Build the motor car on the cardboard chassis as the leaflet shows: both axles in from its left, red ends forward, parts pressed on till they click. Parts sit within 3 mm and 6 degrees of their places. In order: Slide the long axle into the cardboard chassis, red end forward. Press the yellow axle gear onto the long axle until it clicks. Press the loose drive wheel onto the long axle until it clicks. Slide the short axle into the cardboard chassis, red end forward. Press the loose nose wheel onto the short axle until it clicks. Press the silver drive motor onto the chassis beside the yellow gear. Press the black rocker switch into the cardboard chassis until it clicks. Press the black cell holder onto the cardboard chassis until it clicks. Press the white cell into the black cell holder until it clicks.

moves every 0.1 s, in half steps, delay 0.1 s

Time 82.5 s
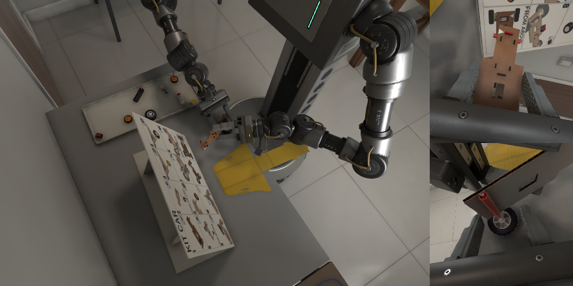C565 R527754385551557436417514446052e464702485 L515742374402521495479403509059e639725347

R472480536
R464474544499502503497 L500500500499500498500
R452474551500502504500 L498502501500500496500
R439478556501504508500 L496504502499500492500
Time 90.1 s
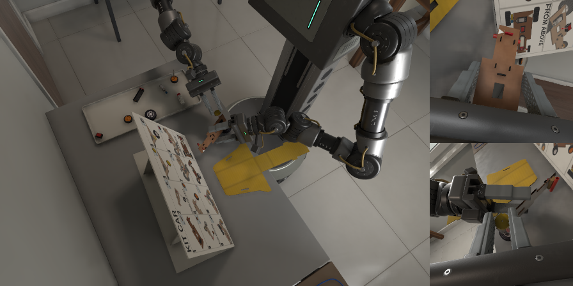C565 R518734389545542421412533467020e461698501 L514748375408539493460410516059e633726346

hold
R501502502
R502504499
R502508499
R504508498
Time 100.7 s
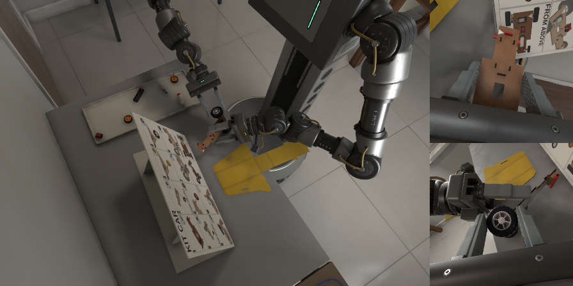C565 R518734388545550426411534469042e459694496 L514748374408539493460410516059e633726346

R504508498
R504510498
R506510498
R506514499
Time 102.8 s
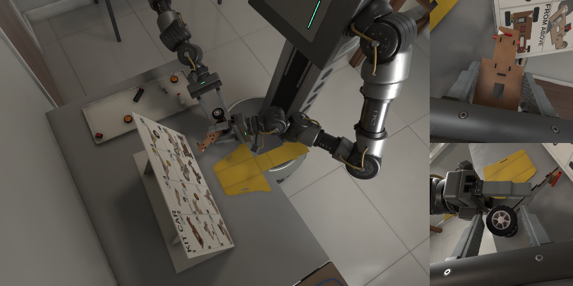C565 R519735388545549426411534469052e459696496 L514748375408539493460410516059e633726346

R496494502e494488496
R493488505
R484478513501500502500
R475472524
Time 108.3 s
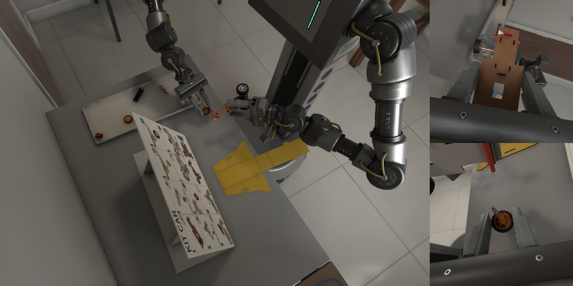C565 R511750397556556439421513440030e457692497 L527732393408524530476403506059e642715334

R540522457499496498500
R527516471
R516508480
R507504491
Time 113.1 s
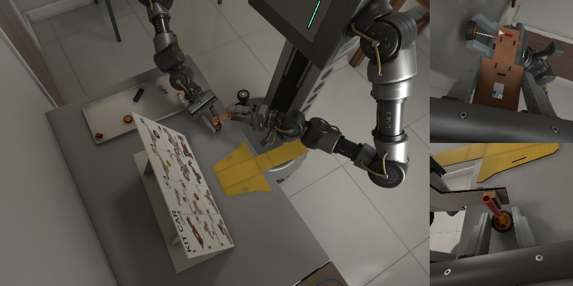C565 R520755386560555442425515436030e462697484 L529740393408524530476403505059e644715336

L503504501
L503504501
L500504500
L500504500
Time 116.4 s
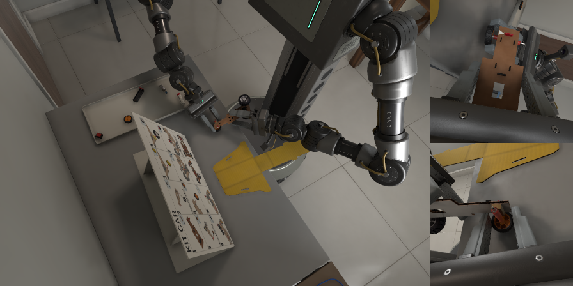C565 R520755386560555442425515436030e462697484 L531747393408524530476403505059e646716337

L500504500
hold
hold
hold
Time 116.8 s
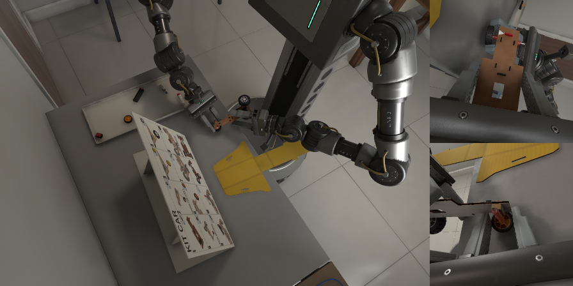C565 R520756386560555442425515436030e462697484 L531747393408524530476403505059e646716337

L500504500
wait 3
L501502502
hold
L502504499
L502506499
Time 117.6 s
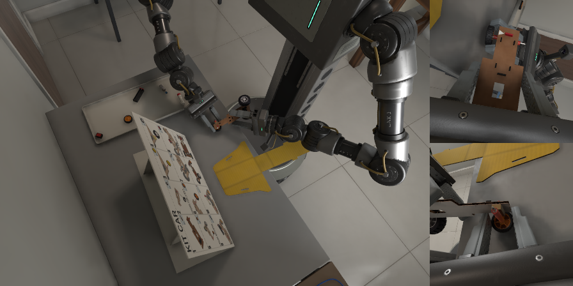C565 R520756386560555442425515436030e462697484 L531747393408524530477403506059e646716338

L502506499499498498500
hold
hold
L500504500500500500500
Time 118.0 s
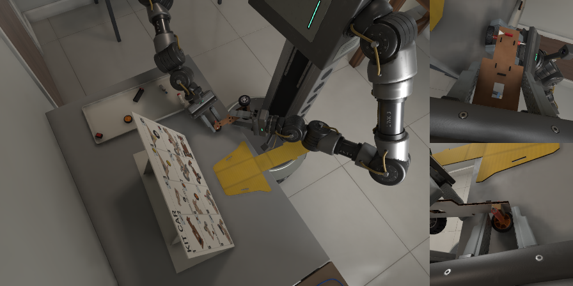C565 R520756386560555442425514436030e462697483 L531747393407523529477403506059e647716338

L500504500501500502500
hold
L501502502
hold
hold
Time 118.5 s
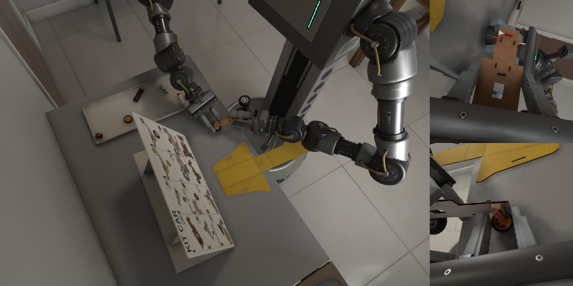C565 R520756386560556442425514436030e462697484 L531747393407522530479402505058e647717338

hold
L502502499
hold
L501504502
L503502501
hold
hold
L502504499
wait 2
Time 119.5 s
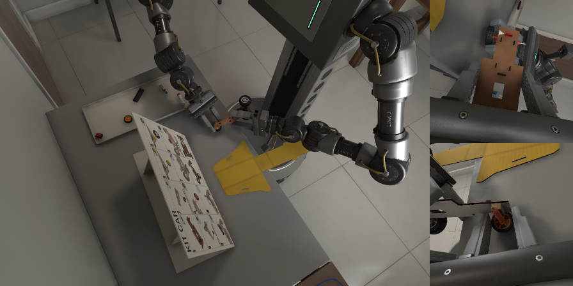C565 R520756386560555442425514436030e462697484 L531747393407522530479402505059e647716338

L503502501
L502502499
hold
L499504498
L498504501
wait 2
L502504499
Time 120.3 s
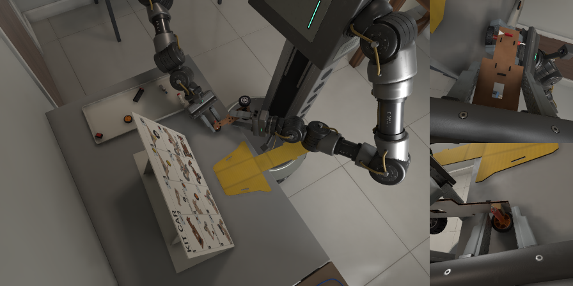C565 R520756386560556442425514436030e462697484 L531748393407522530479402505059e647717338

L502502499
hold
hold
L501504502
L500504504
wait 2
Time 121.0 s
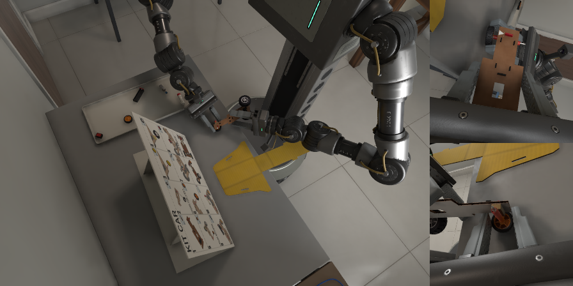C565 R520756386560555442425514436030e462697484 L531748393407522530479402505059e647717339

L503502501
hold
L503504501499498498500
L501504502
hold
L503502501
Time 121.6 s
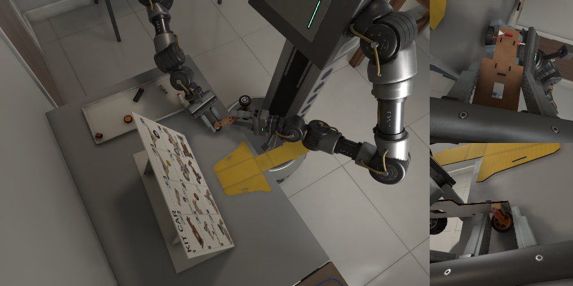C565 R520756386560555442425514435030e462697484 L531748393407522528479402505058e647717339

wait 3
L501504502
hold
L503502503
L506502504
L505502502
L504504500
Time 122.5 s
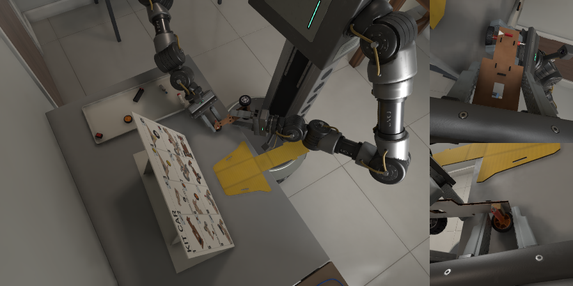C565 R520756386560555442425514435030e462697484 L531747393407522528479402505058e647717339

L504502498
L504504498
L504502498
L501504497
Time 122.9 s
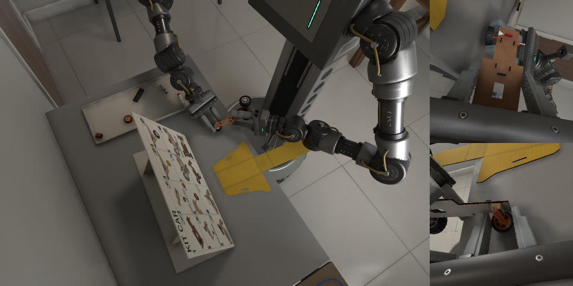C565 R520756386560555442425514436030e462697484 L531747392407522529479402505059e648717339

hold
L499504498
L499504498
L497504499
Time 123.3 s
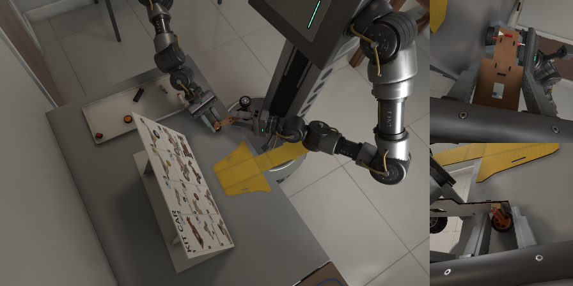C565 R520756386560555442425514436030e462697484 L531747392407522529479402505059e647717339

L497504499
hold
L500502500
L502502499499500498500
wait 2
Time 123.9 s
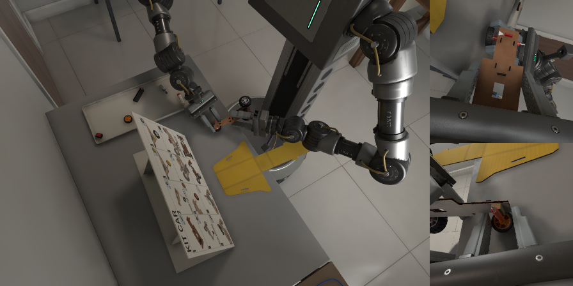C565 R520756386560555442425514436030e462697484 L531747392407522529479402506059e647717339

L498504501
L496504502
L494504502
L494504502
L495504504
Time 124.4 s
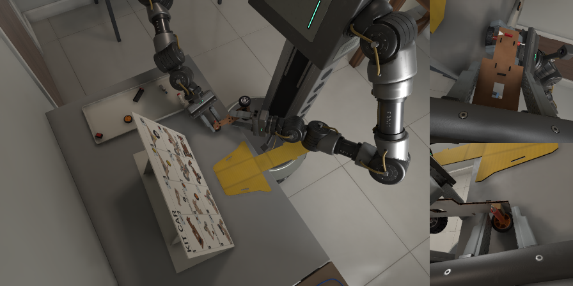C565 R519756386560555442425514436030e462697484 L531748393407522529479402506059e647717339

hold
L497504503
L498504505
L498502505
L499502503
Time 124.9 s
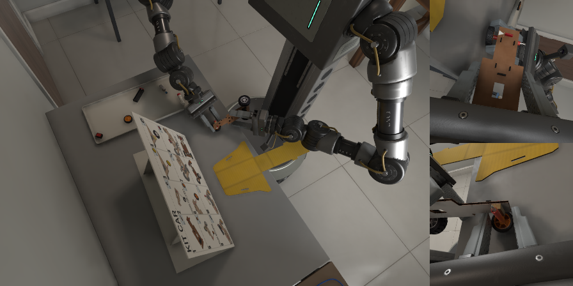C565 R519756386560556442425514435030e462697484 L531748393407522529479402506059e647717339

L500502500
hold
hold
R502496499 L500502500499498498500
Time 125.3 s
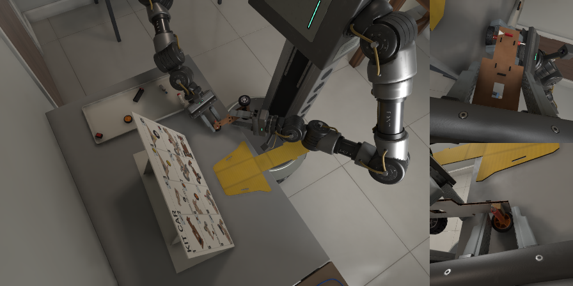C565 R520756386560555442425514435030e462697484 L531748393407522529479402506059e647717339

L501502502
L500504504
L501504506
L502504504
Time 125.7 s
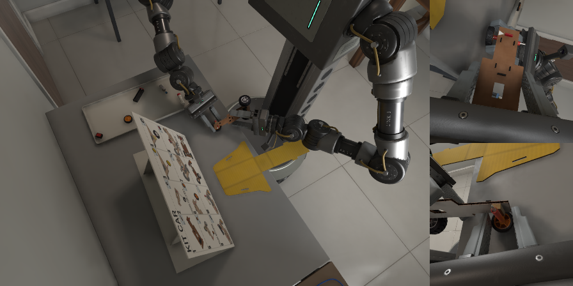C565 R520756386560555442425514435030e462697484 L531748393407522528479402506059e647717340

L503502503
hold
L504502505
L503504503
L505504502
L504502500
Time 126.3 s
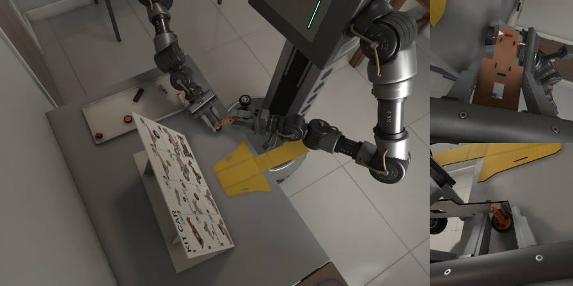C565 R520756386560555443425514435030e462697484 L531747393406522528479402506059e648717340

L504502500
L504504498
L504504498
hold
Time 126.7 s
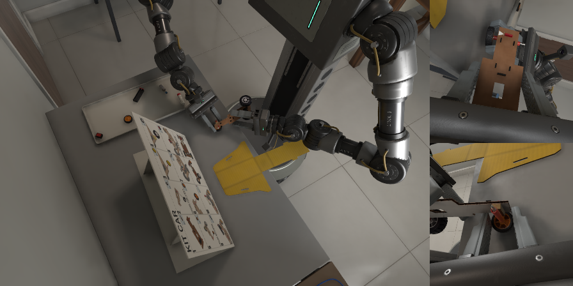C565 R520756386560555442425514435030e462697484 L532747393406522528479402505059e648717339

L503502497
L501504497
L501504497
L499504498
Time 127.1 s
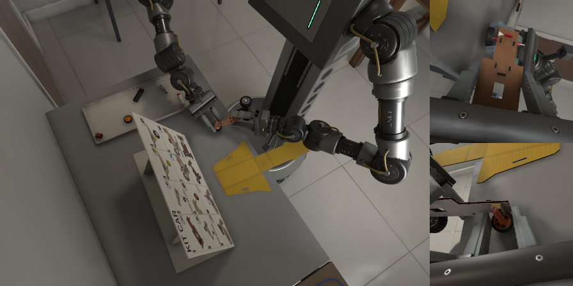C565 R520756386560555442425514436030e462697484 L532747392407522528479402505059e648717339

L497504497
hold
L497504497
L497504497
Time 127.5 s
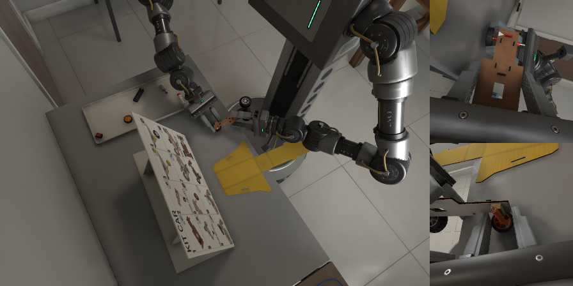C565 R520756386560555442425514436030e462697484 L531748392407522528479402505059e648717339

L495504498
L494504501
L494504501
L494504501
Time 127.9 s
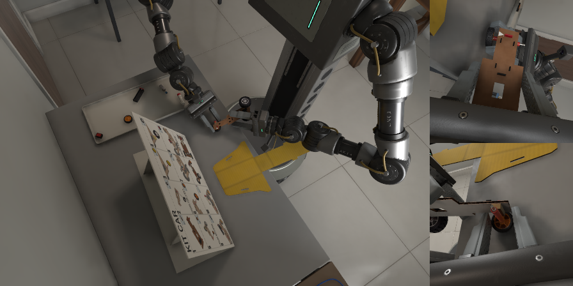C565 R519756386559556442424514436030e462697484 L531748392407522529479402506059e647717339

hold
L497504499501500497500
L500502500
L502502499
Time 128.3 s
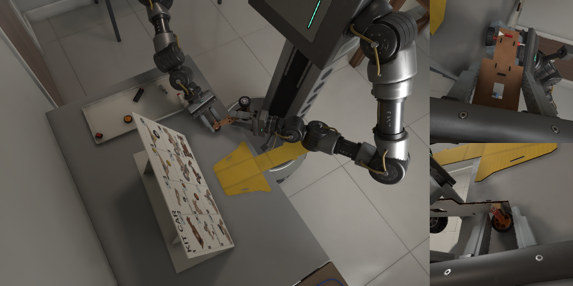C565 R519756386560556442424514436030e462697484 L531748392407522529479402505059e647717339

L503502501499500498500
L503502501
L503502501
hold
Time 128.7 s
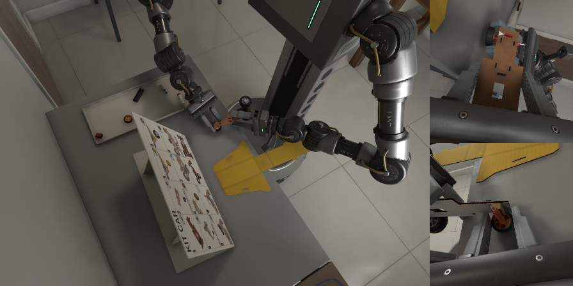C565 R520756386560555442425514436030e462697484 L531748392407522529479402505059e647717339

L503502501
hold
L499502503
hold
L500504504
L502504506
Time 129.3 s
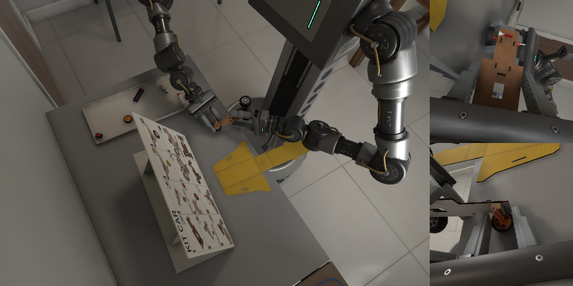C565 R520756386560555442425514435030e462697484 L531748393407522529479402505059e648717339

L503502507
L501502506
L499504503499500498500
L500504500499498498500
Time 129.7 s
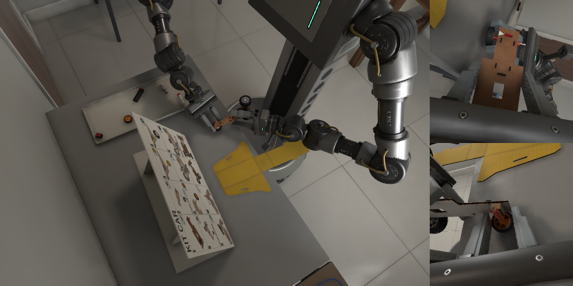C565 R520756386560555442425514435030e462697484 L531748393407522528479402505059e648717340

L502504499499496498500
L500504500
L501504502
L503504503
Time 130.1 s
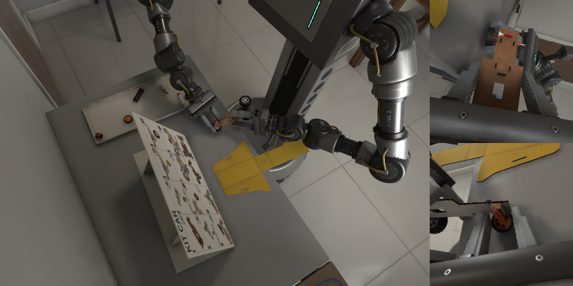C565 R520756386560555442425514435030e462697484 L531748393406522526479402505059e648718340

hold
hold
L503502501
L503502501499498498500
hold
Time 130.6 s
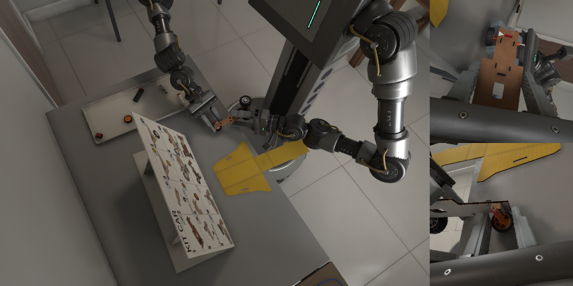C565 R520756386560555442425514435030e462697484 L532748393406522526479402505059e648718341

L502504506
L505504507
L507502506
L507502506
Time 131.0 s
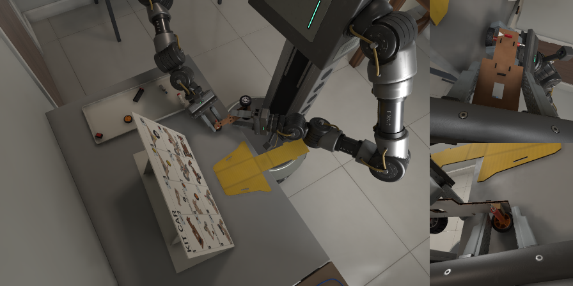C565 R520756386560555443425514435030e462697484 L532748393406522525479402505059e649718341

L509502505
hold
L509502505
R500500500500500500500 L500500500500500500500
hold
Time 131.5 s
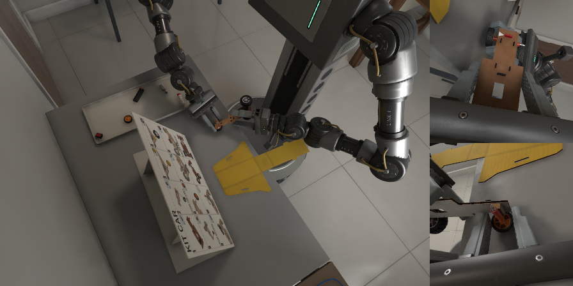C565 R521756386561555443425514435030e462697484 L532747393405522525479402506059e649718342

hold
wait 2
R501500502500500500510
hold
hold
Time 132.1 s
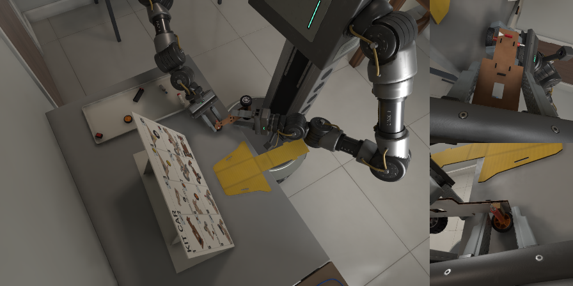C565 R521756386560555443426514435030e462697483 L532747393406522525479402505059e649718342

R500500500
hold
hold
R495498504
R491496510
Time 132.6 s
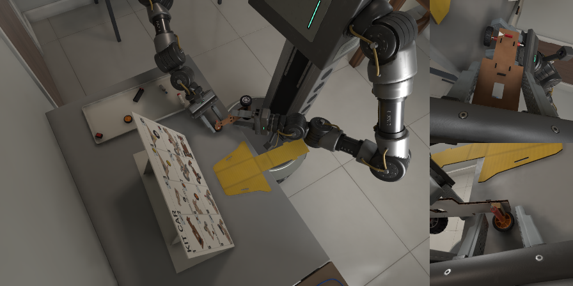C565 R521756386561555443426514435040e462697484 L532748393406522525479402506059e649718342

R482490519
R474484526
R461478532500502500500
R450474535500502500503 L500498500
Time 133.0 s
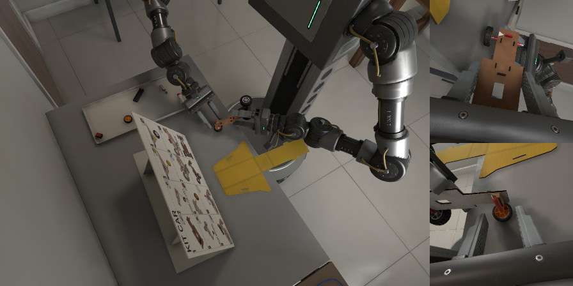C565 R517753391560555442425514435040e460695487 L532747393406522525479402506059e649718342

R431474527502508504500 L498496501501500497500
R414478517505514507513 L498492501
R399486504506520508500 L498490501500500496500
R387492496505524511504 L497488499500500496500
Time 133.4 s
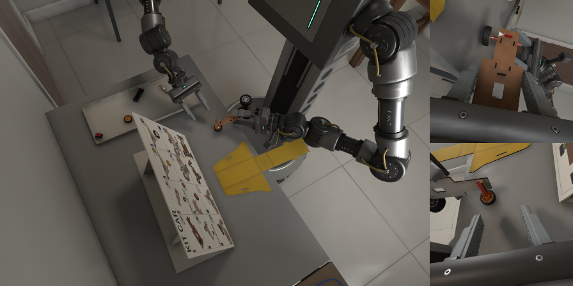C565 R501748396554558439420512441053e456689496 L532746393406523525478403505059e649718341

R384496493505526511500 L497488499502500495500
R382496494507526512500 L497490499501500493500
R382496494509526511500 L498498501499500494500
R382494494507526512500 L500504500499500494500
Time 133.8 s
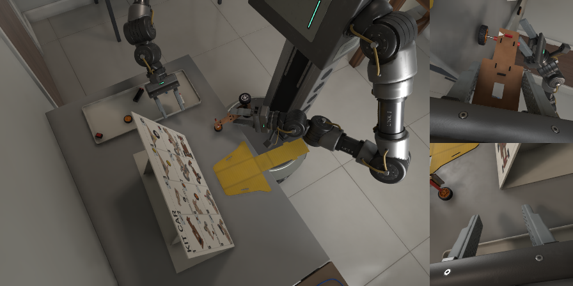C565 R477747395538565434410508457057e453684500 L531744393407527525473404505059e648717340

R383496496507526510500 L502508499499500494500
R383494496508526509500 L502508499
R389496495508526509500 L503510501
R397494494508524509500
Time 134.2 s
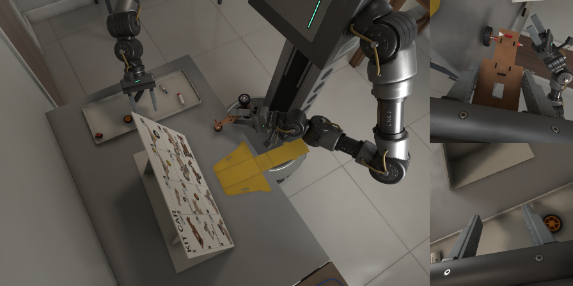C565 R453746394521570432403504474057e451679500 L532746393408530525470405505059e647717339

R422498496508518508500
R445496498505512507500
R474500500503506503500
hold
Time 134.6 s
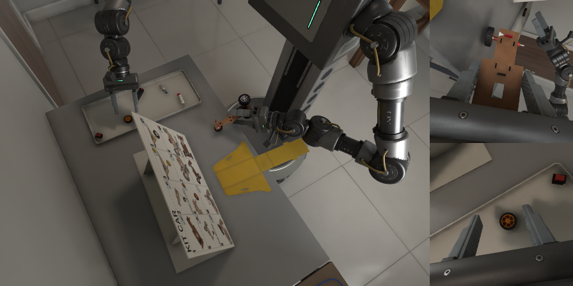C565 R438746394510574434401500486057e450676497 L532746393408530525470405505059e647717340

hold
hold
R499508498500500500495
R500518496500500500486
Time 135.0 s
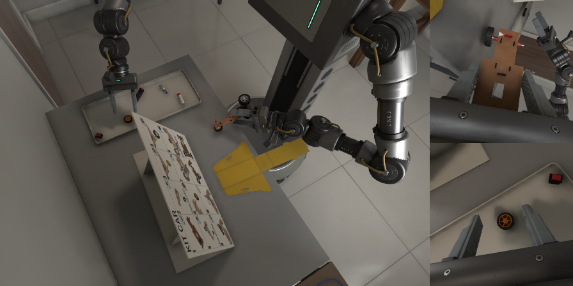C565 R438746394510574434401500486057e450675496 L532746393408530525470405505059e647717340

R501532493
R502538490
R501538493
R501530497499500503500
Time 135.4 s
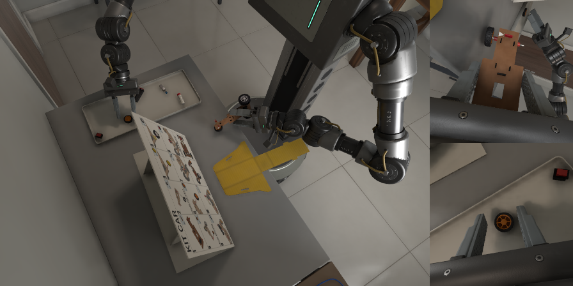C565 R438752392510574434401501486043e451678494 L532746393408530525470405505059e647717340

R502520499
R501512502500500500497
R500504500500500500497
R500502500
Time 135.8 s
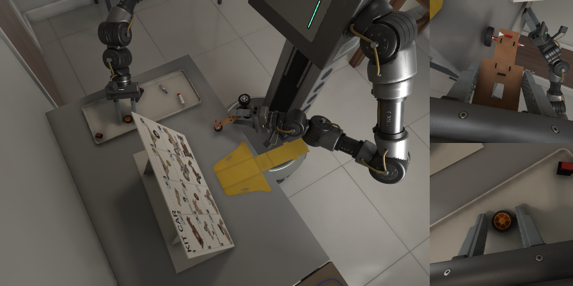C565 R438756392509574434401500486040e452681493 L532746393408530525470405505059e647717340

hold
hold
R500500500500500500484
hold
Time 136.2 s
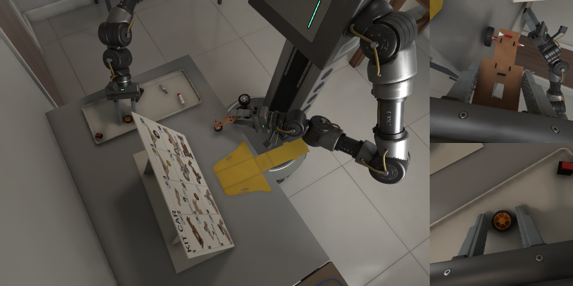C565 R438756392509574434401500486033e452681493 L532746393408530525470405505059e647717340

R500500500
hold
R500500500500500500493
R500500500500500500504
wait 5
R500490500
R503482501
R513470501499500498500
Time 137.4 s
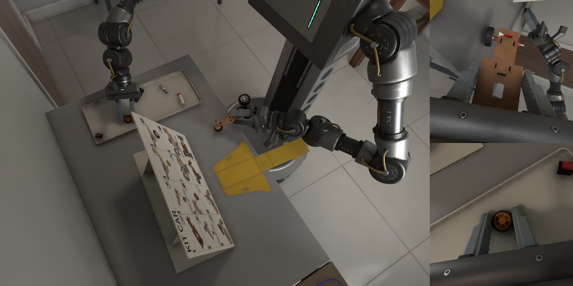C565 R438756392509574434401500486030e452681493 L532746393408530525470405505059e647717340

R531464502500500496500
R558464504499498494500
R582468504498496490500
R599472503497496488500
